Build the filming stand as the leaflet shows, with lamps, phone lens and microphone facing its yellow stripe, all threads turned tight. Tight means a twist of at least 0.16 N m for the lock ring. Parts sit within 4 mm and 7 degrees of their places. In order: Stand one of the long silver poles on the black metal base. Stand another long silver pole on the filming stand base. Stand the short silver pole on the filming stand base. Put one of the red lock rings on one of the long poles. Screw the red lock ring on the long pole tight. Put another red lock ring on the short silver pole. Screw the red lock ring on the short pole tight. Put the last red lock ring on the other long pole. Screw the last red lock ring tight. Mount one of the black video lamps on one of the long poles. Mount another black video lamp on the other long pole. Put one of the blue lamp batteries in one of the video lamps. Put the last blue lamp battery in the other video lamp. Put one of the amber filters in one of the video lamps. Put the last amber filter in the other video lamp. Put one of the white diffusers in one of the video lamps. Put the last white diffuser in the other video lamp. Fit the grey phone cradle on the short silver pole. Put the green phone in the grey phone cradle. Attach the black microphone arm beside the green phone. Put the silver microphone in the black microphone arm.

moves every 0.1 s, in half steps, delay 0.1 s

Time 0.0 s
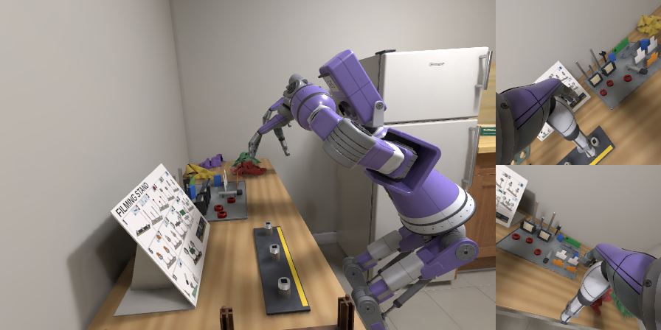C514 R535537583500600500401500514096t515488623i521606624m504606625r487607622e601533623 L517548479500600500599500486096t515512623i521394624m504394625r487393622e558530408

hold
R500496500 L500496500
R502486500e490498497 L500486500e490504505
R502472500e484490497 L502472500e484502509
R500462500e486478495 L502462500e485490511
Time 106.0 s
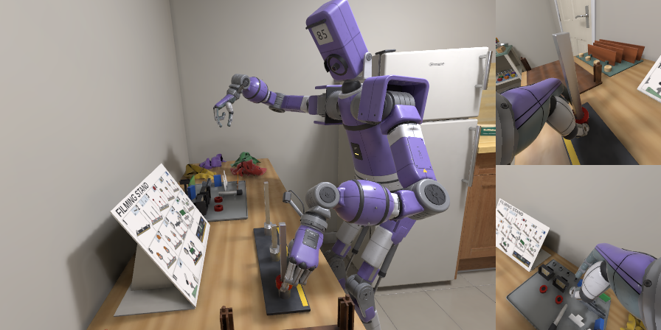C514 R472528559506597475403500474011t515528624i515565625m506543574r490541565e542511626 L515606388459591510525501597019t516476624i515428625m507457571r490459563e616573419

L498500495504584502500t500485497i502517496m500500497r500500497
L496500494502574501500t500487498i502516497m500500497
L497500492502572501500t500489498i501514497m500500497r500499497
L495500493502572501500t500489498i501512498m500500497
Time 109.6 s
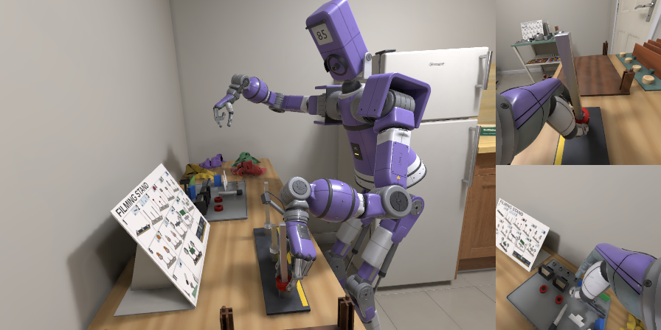C514 R472528559506597475403500474011t515528624i515565625m506543574r490541565e542511626 L516606389460590485466501594019t516476624i515428625m507457567r490459559e599581433

L500500500502530501500i503520494r500499498e534490476
L498500499500520500500
L498500499500516500500t501481495i502522494m500499499r500499499
L500500500500516500500t501479494i503524493
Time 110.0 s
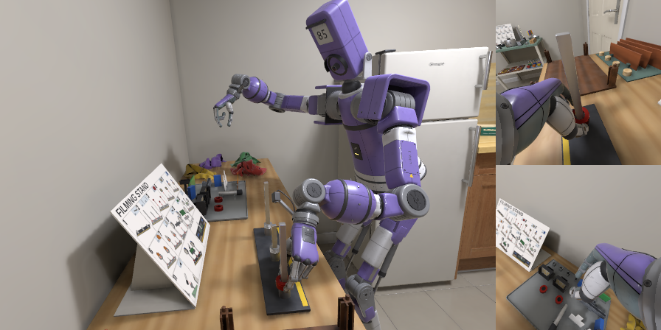C514 R472528558506597475403500474011t515528624i515565625m506543574r490541565e542511626 L516606389457590495488500599019t516476624i516428625m507457564r490458557e607579428

L498500499501516503500t500477493i503525492m500499499r499499499
L500500500502516501500m500499499
L500498500500516500500i503525493
L498500499500516500500t500478493i504524493
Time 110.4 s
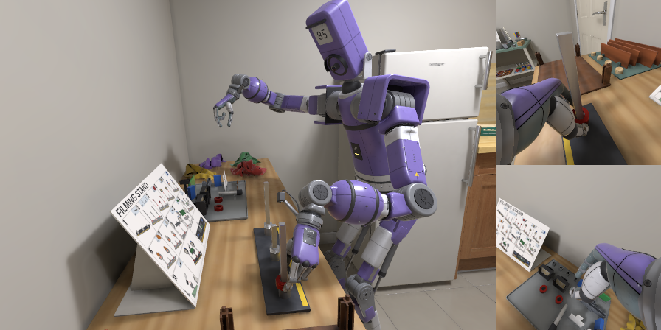C514 R472528559506597475403500474011t515528624i515565625m506543574r490541565e542511626 L516606388457590500500500600019t516476624i514428625m507455563r489457556e610578426

L500500500500516500500
L500500500500498500500t499479494i504523494
L499500502500492500500
hold
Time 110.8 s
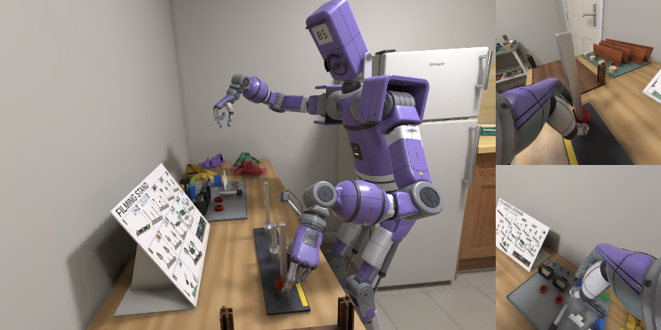C514 R472528559506597475403500474011t515528624i515565625m506543574r490541565e542511626 L516606388457590502506501600019t517476624i514428625m507455563r489457556e612577425

L500500500
hold
L500500500500502500500t499481494i504522494
L500500500502514501500t499481495i504521495
L499500497502526501500t498482495
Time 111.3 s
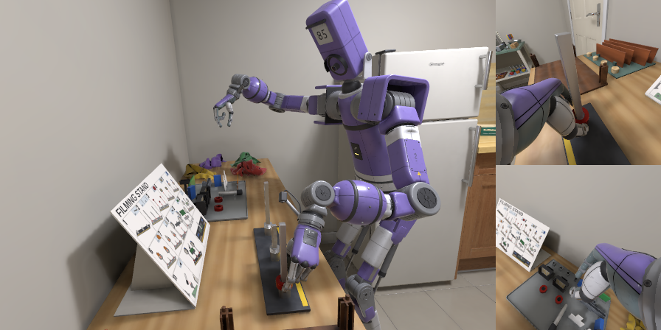C514 R472528559506597475403500474011t515528624i515565625m506543574r490541565e542511626 L516606388457590501505501600020t516476624i515428625m507455563r489457556e611577425

L497498496501524503500t498481495i502522494
hold
Lt498481495i502520495
Lt498482495i504518495
